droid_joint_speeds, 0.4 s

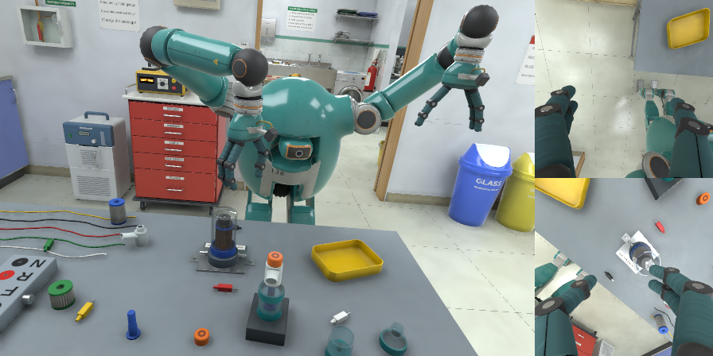R joints 145 64 -103 95 120 -84 97, 517 -153 208, -1 1 -100, 73 -68 -1, 73, tips 0 -47 145, 12 43 146, -12 43 146. L joints 34 134 15 100 -44 101 -62, 376 357 337, 0 0 -100, 0 -100 0, 126, tips 0 75 145, 12 -74 147, -12 -74 147. Torso joints 385. Base. Camera 1200 -143 500, -92 5 -39, 2 100 8

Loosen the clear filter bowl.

[0.05, 0.05, -0.37, -0.16, 0.04, 0.19, 1.57, 0.42, 0.000, 0.005, 0.001, 0.000, 0.005, 0.001, 0.000, 0.005, 0.001, 0.00, 0.00, 0.00, 0.00, 0.00, 0.00, 0.00, 0.00, 0.000, 0.000, 0.000, 0.000, 0.000, 0.000, 0.000, 0.000, 0.000, -0.001, 0.000, 0.000, 0.000]
